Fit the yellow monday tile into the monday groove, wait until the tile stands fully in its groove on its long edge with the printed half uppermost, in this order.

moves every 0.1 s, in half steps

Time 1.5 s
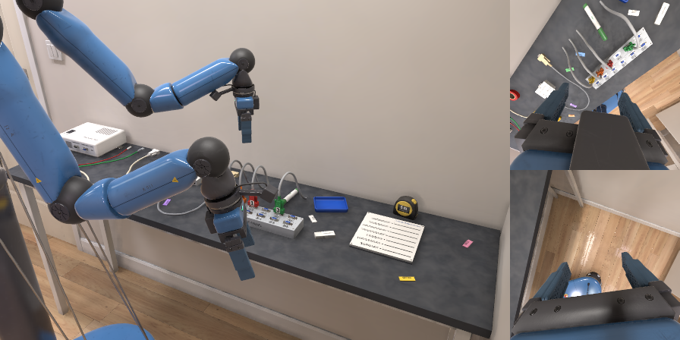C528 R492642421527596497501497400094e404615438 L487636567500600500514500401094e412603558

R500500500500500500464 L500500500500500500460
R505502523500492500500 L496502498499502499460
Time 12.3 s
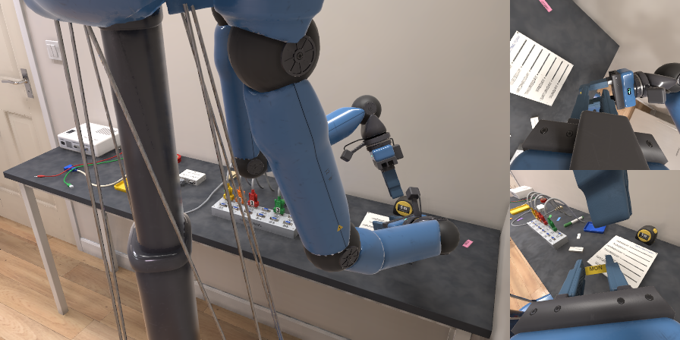C528 R579667490475541588594489532039e529616401 L587648490533586461485463408024e493621494

R507460504551506488500 L502516496
R516462496549512488500 L502514496
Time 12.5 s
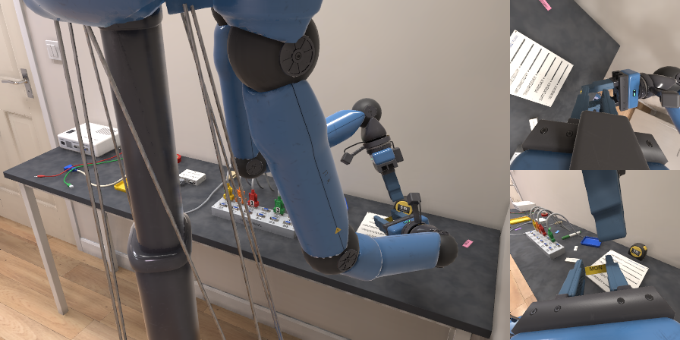C528 R581663490480524595594479526039e528617400 L587650489533586461485463408024e493621494

R526466490543518487500 L500512497
R535472484539522486500 L500510497
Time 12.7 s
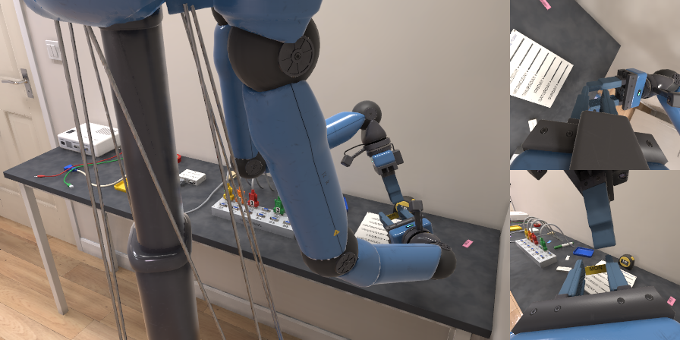C528 R584659489488509599594470514039e528617398 L587651489533586461485463408024e492621494

R532480481530522488500 L500510497
R526486484522520491500 L501508499
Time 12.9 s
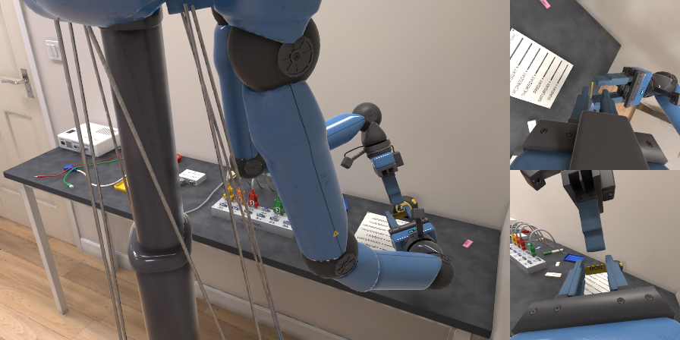C528 R588657487496499600594465503039e528617398 L587652489533586461485463408024e492621493

R515492489512512495500
L500500500
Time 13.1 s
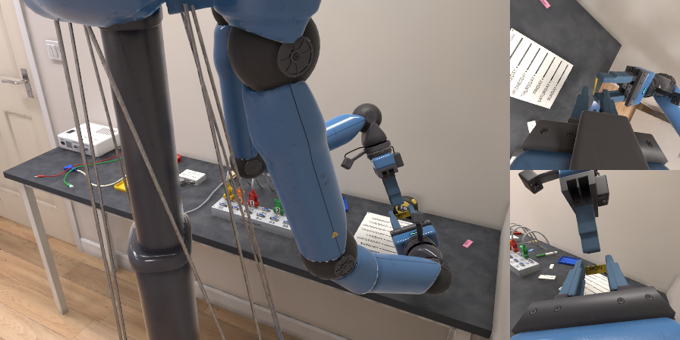C528 R589657486500496600593464499039e527617397 L587653489533586461485463408024e492621493

hold
R499500501
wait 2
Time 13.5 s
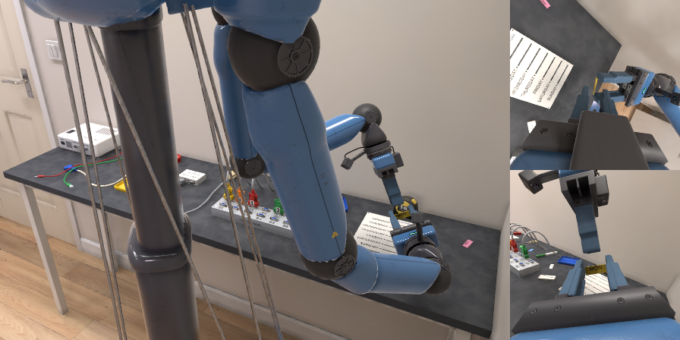C528 R589657486500496600593464499039e527617397 L587653489533586461485463408024e492621493

L506514492501500501500
L513528485
